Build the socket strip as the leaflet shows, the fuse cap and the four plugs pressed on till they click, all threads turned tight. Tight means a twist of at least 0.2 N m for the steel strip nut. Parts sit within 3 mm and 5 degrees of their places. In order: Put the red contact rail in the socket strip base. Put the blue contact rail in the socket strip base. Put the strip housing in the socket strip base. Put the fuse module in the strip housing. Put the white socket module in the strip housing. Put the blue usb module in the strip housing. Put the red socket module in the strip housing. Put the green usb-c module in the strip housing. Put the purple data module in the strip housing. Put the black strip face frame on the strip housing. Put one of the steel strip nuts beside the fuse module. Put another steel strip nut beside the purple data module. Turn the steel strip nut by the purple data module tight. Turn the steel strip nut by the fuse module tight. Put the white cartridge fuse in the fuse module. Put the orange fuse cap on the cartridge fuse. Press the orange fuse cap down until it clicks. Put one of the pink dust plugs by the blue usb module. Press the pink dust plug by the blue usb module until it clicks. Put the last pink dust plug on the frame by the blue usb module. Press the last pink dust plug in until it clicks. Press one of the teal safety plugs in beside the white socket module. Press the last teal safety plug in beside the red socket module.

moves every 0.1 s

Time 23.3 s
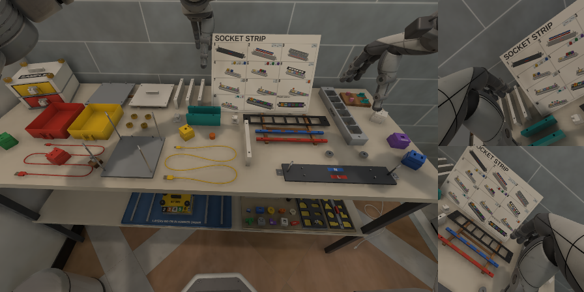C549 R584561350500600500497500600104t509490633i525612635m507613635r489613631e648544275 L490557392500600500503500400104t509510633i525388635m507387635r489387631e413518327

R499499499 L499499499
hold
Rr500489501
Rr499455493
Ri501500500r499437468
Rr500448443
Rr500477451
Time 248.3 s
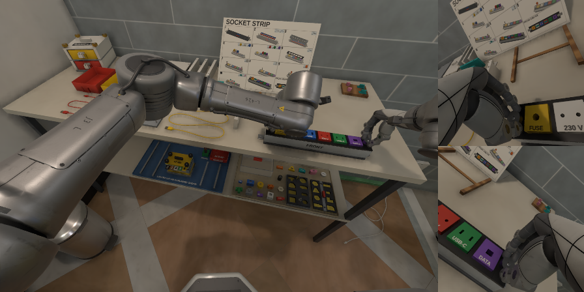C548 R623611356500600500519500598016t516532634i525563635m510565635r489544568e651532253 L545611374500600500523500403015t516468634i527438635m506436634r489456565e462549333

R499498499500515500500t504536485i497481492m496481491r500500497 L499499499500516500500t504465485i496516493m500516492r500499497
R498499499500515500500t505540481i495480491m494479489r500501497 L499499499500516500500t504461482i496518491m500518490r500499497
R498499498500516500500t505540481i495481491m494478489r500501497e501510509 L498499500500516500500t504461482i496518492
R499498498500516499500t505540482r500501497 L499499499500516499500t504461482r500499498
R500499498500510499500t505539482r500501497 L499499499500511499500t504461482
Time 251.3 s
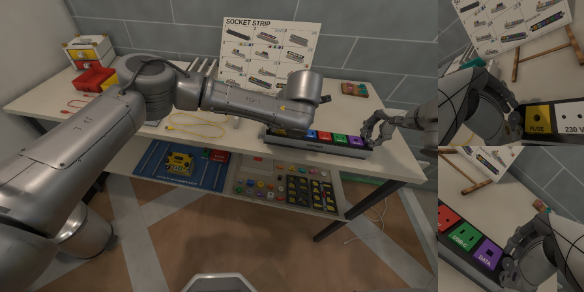C549 R623611356501600501515499599029t515528634i526573635m506573635r489543571e651531252 L544611373500600500526500404029t515472634i526427635m507427635r489456571e463549332

L488497477
L510498488i500501500
L533500504i499507499
L524499520i499511499
L501499528m501506499
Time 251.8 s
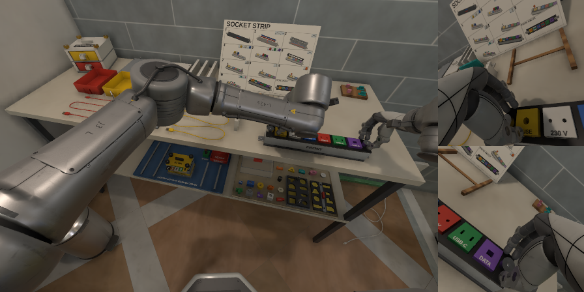C548 R623613356500600501515499599029t515528634i526573635m506573635r489543571e651532253 L549612375499600499526500404036t514479635i525428635m507426635r489456571e469551331

L475499518i500501500m500504499e481498507
L465500500t502487499i500499500m500501500
L476500479t503483498
L496500467t503484498i500499500
L524499480500500501500t501495499
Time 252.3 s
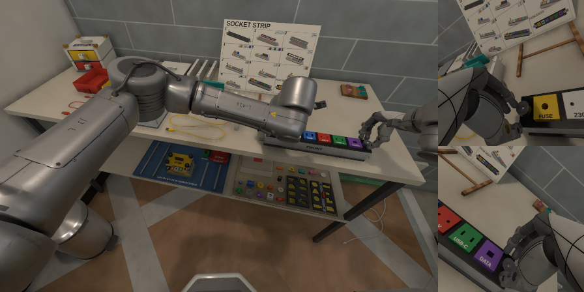C549 R623612356501600500515499599029t515528634i526573635m506573635r489543571e652532252 L542612369500600500527500404026t516467633i525423636m507428635r489456571e459551333

L540499502t500502501e544499488
L525499519t499505501i500508499
L498499528
L474499518
L465500501t502487499
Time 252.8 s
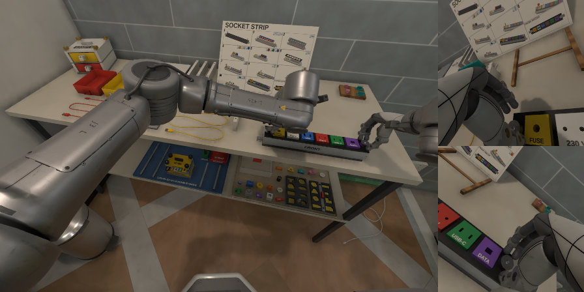C548 R622614356500600501515499599029t515528634i526573635m506573635r489543571e651533253 L543613378499600499526500404039t513483635i525428635m507427635r489456571e464551332

L477500479t503484498e478499506
L496500467t503485498e495498501
L524498479t501496499e524500494
L540498502t500502500e545501489
L525500520t499504501e531502492
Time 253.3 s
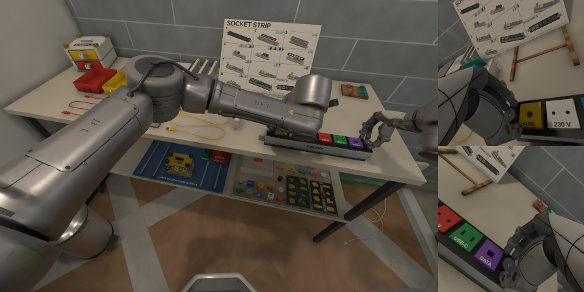C548 R623611356500600501515499599029t515528634i526573635m506573635r489543571e652531253 L550611372499600500527500404030t515470634i525426636m506421637r489456571e468548331

L499499528i500504499
L475499518
L466500502t502487499i501500500
L485501491t503483498i500499500
L507502488t503484497
